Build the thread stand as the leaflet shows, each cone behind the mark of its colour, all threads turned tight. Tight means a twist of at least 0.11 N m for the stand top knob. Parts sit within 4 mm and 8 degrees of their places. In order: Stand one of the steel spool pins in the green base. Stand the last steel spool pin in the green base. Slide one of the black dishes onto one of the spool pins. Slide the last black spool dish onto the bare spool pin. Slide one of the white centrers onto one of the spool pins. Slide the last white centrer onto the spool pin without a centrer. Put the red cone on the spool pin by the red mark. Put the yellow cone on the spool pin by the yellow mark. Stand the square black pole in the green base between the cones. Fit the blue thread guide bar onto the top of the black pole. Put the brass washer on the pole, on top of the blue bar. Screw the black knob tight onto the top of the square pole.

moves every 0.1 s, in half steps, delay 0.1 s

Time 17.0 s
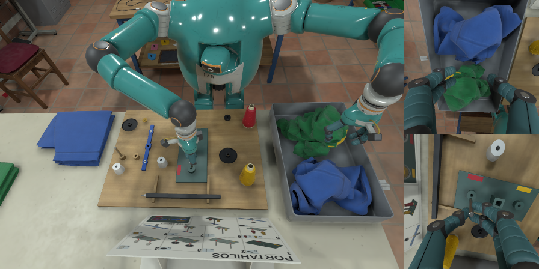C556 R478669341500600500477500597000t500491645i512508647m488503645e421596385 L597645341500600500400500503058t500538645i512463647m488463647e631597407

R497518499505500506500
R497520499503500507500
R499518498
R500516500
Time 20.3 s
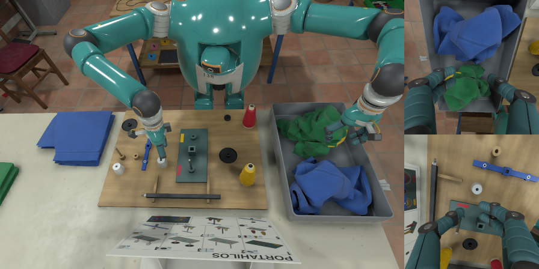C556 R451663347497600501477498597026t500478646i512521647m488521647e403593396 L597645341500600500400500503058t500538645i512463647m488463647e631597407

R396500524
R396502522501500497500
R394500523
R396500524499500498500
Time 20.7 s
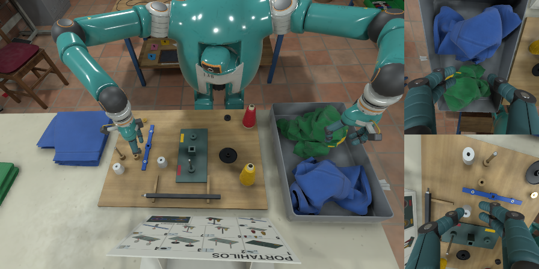C556 R425663353499600501478499597026t500478646i512521647m488521647e386592413 L597646341500600500400500503058t500538645i512463647m488463647e631597407

R396500524
R402504521
R432522514
R466538507500500500500
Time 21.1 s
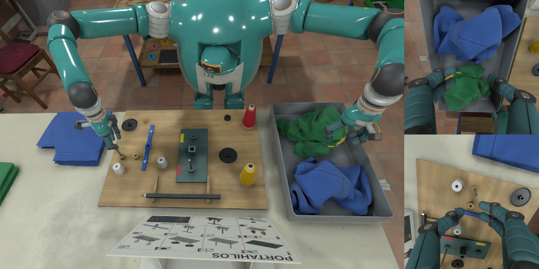C556 R407664358500600501478499597026t500478646i512521647m488521647e380592423 L597645341500600500400500503058t500538645i512463647m488463647e631597407

R487528501
hold
hold
hold
R506520504e501500497
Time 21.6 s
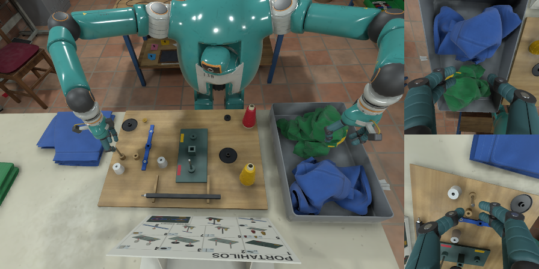C556 R404668358500600500478500597026t500478646i512521647m488521647e379593425 L597645341500600500400500503058t500538645i512463647m488463647e631597407

R508538507e501500497
R507542506e500508496
R503534501
R500530500
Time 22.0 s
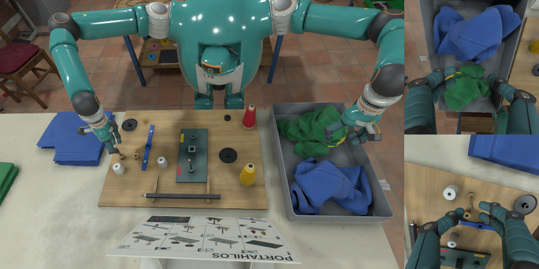C556 R405675359500600500478500597026t500478646i512521647m488521647e379594424 L597645341500600500400500503058t500538645i512463647m488463647e631598407

R500522500
hold
R500502500
hold
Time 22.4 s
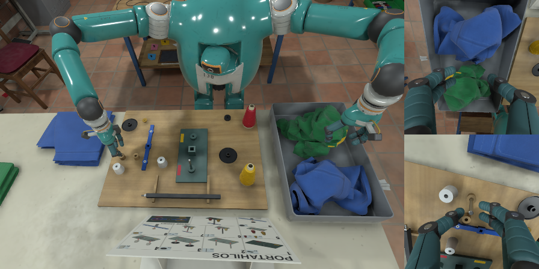C556 R405679359500600501478499597026t500478646i512521647m488521647e379596423 L597645341500600500400500503058t500538645i512463647m488463647e631598407

hold
Rt500505500i500495500m500495500
R497500499
Rt500505500i500495500m500495500
Rt500505500i500495500m500495500
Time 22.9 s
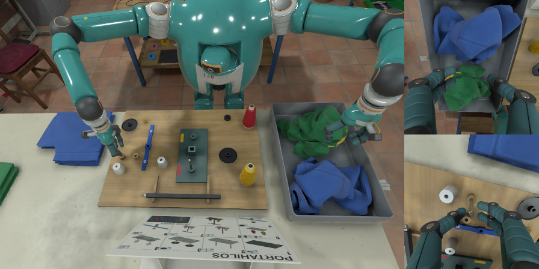C556 R405679359500600501478499597018t500482646i512517647m488517647e379596423 L597646341500600500400500503058t500538645i512463647m488463647e631598407

Rt500505500i500495500m500495500
Rt500505500i500495500m500495500
Rt500505500i500495500m500494500
Rt500505500i500495500m500494500
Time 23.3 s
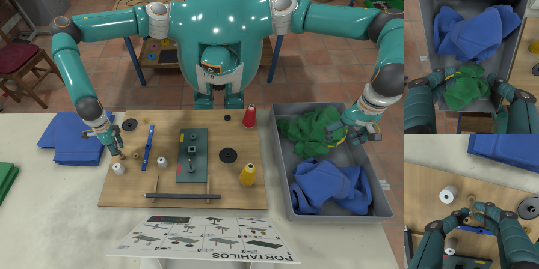C556 R405679359500600501478499597007t500488646i512512647m488512647e379596423 L597646341500600500400500503058t500538645i512463647m488463647e631598407

Rt500505500i500495500m500494500
Rt500501499i500499499m500499499
Rt500504498i500496498m500498498
Rt500505497i500495497m500498498
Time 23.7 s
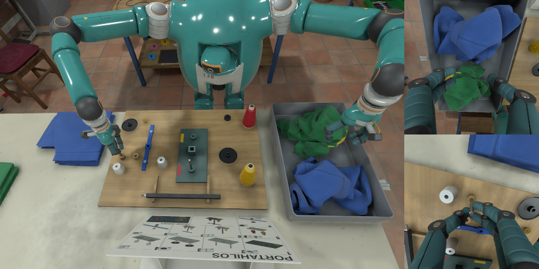C556 R405679359500600501478499597000t500491646i512510647m488506646e379596423 L597646341500600500400500503058t500538645i512463647m488463647e631598407

Ri500495498m500497499
hold
Ri500495498
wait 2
R503478501
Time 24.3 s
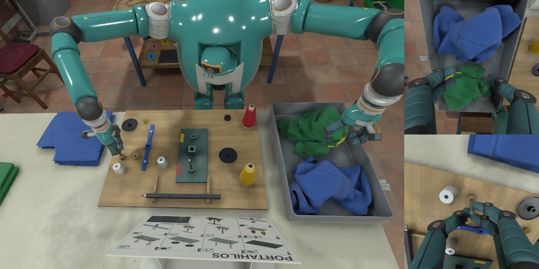C556 R405679359500600501478499597000t500492645i512510647m488504645e379596423 L597645341500600500400500503058t500538645i512463647m488463647e631598407

R508456503
R528454509
R553468515500502500500
R577480519500504500500
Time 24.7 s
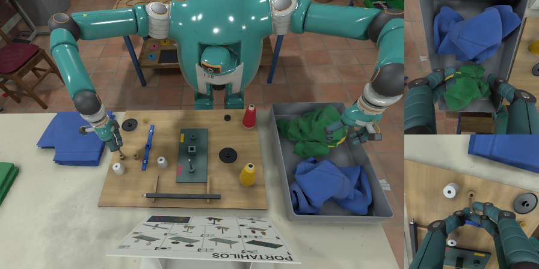C556 R408673360500600500478500597000t500492645i512510647m488504645e379594424 L597645341500600500400500503058t500538645i512463647m488463647e631598407

R592488524500504500500
R598492527499504498500e518492472
R601494528499506498500e523490465
R599494529502506499500
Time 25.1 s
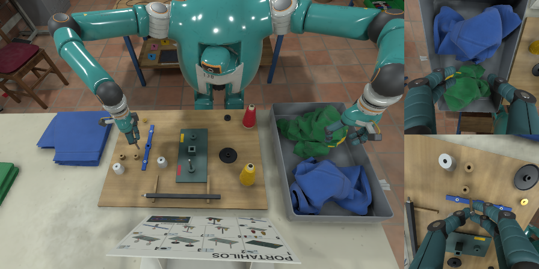C556 R426669365500600500480500598000t500492645i512510647m488504645e382592420 L597646341500600500400500503058t500538645i512463647m488463647e631598407

R598494527502506499500
R600492526
R598494527501504497500
R598494527501506497500e552494445
